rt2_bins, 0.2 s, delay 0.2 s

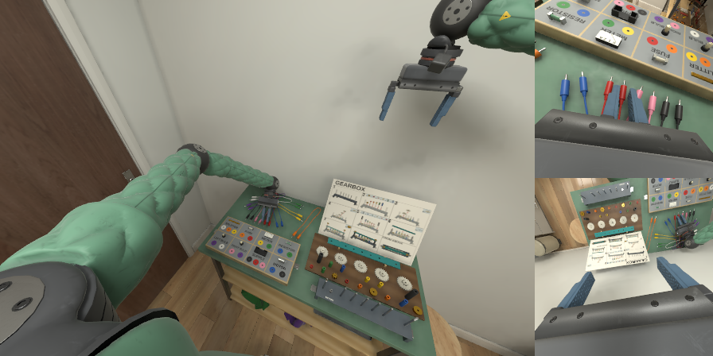R 725 -151 648, 0 0 -100, 0 100 0, 110. L 725 269 20, -78 -11 -62, -13 99 -1, 16. Camera 148 31 827, 72 28 -63, 36 -93 0

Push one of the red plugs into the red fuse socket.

0 128 128 128 128 128 128 0 128 128 128 128 128 128 218
